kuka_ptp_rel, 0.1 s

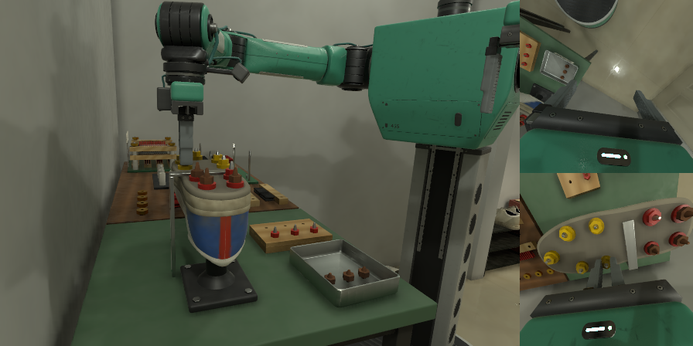R joints 93 29 -95 75 -87 87 -107, 711 -181 191, 1 0 -100, 47 88 1, 15. L joints 116 57 -103 121 107 -91 63, 474 253 295, -1 0 -100, 0 100 0, 110. Torso joints 638. Camera 1001 299 286, -68 -70 -21, -72 69 4

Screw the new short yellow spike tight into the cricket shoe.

R: PTP_REL {A1 0.05, A2 -0.02, A3 -0.08, A4 0.06, A5 -0.04, A6 -0.04, A7 11.91}
R: GRIP(0.2)
